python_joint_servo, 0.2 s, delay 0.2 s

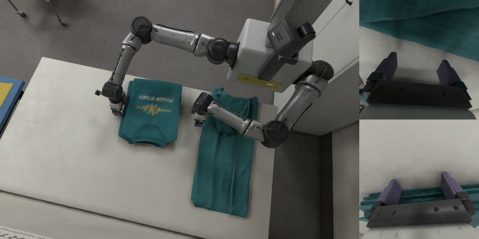R joints 68 97 -81 93 92 -77 -102, 342 -667 20, 0 -1 -100, -99 -14 0, 92. L joints 89 -21 -96 89 89 -84 26, 296 -244 35, 0 0 -100, 99 11 0, 93. Torso joints 174. Base. Camera 733 -280 1138, -33 -5 -94, -25 97 3
right.servo_j([1.186, 1.695, -1.406, 1.618, 1.602, -1.351, -1.787])
right.gripper.move(0.092)
left.servo_j([1.547, -0.366, -1.676, 1.553, 1.550, -1.471, 0.460])
left.gripper.move(0.093)
torso.move(0.174)
base.move(0.000, 0.000, 0.000)

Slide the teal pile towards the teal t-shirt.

right.servo_j([1.197, 1.722, -1.419, 1.770, 1.582, -1.347, -1.645])
left.servo_j([1.547, -0.366, -1.676, 1.554, 1.550, -1.472, 0.460])
torso.move(0.173)
